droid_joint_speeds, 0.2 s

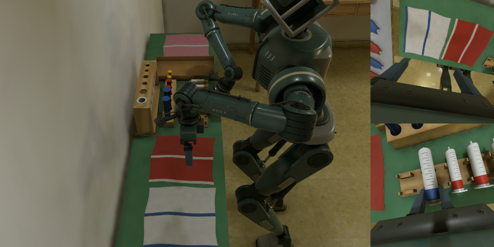R joints 91 27 -133 137 -150 77 -53, 329 -119 40, 49 1 -87, 1 -100 -1, 30. L joints -20 120 26 108 118 -85 28, 394 367 301, 0 0 -100, 0 -100 0, 110. Torso joints 345. Base. Camera 346 1184 1195, 5 -72 -69, -100 -3 -4

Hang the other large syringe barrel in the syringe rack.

[0.00, 0.00, 0.00, 0.00, 0.00, 0.00, 0.00, 0.77, 0.00, 0.00, 0.00, 0.00, 0.00, 0.00, 0.00, 0.00, 0.000, 0.000, 0.000, 0.00]
